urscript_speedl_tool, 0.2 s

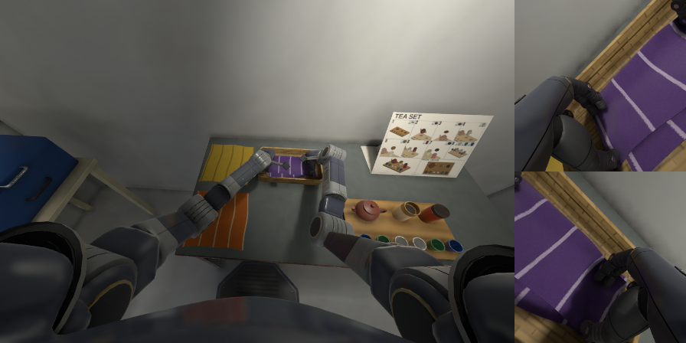R 263 717 509, 1 100 -7, -9 7 99, 55, tips 15 12 124, 24 82 125, 7 82 125, -10 40 66, -21 39 60. L 63 716 529, 3 99 12, -28 12 -95, 55, tips 15 -12 124, 24 -82 125, 6 -82 126, -10 -41 66, -22 -39 60. Base. Head 3 56. Camera 740, 0 83 56, 100 0 0

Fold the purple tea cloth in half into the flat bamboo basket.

speedl(in_tool([0.000, 0.000, 0.000, 0.00, 0.00, 0.00]), a=5) # right
rq_move(110) # right
set_thumb([0.000, 0.000, 0.000]) # right
set_index([0.000, 0.000, 0.000]) # right
set_middle([0.000, 0.000, 0.000]) # right
set_ring([0.000, 0.000, 0.000]) # right
set_little([0.000, 0.000, 0.000]) # right
speedl(in_tool([0.005, 0.016, -0.002, 0.04, -0.02, -0.09]), a=5) # left
rq_move(108) # left
set_thumb([0.000, 0.000, 0.000]) # left
set_index([0.000, 0.000, 0.000]) # left
set_middle([0.000, 0.000, 0.000]) # left
set_ring([0.000, 0.000, 0.000]) # left
set_little([0.000, 0.000, 0.000]) # left
set_base([0.000, 0.000, 0.00])
set_head([0.00, 0.00])
